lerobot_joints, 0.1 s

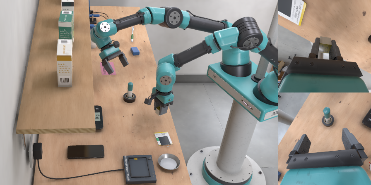R joints 0 64 33 25 98 73, 780 -191 133, -25 69 -68, 94 33 0, 94. L joints -15 50 84 -24 54 38, 710 113 71, 0 -1 -100, 12 -99 1, 29. Camera 1564 1270 1200, -43 -68 -59, -87 48 8
{"right_j1.pos": 0.4, "right_j2.pos": 63.9, "right_j3.pos": 33.3, "right_j4.pos": 24.8, "right_j5.pos": 97.9, "right_j6.pos": 73.1, "right_grip.pos": 100, "left_j1.pos": -15.5, "left_j2.pos": 49.9, "left_j3.pos": 84.3, "left_j4.pos": -23.9, "left_j5.pos": 53.5, "left_j6.pos": 37.9, "left_grip.pos": 31}

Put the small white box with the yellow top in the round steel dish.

{"right_j1.pos": 0.4, "right_j2.pos": 63.9, "right_j3.pos": 33.2, "right_j4.pos": 24.8, "right_j5.pos": 97.9, "right_j6.pos": 73.1, "right_grip.pos": 100, "left_j1.pos": -11.6, "left_j2.pos": 50.5, "left_j3.pos": 80.6, "left_j4.pos": -23.9, "left_j5.pos": 55.4, "left_j6.pos": 33.2, "left_grip.pos": 17}
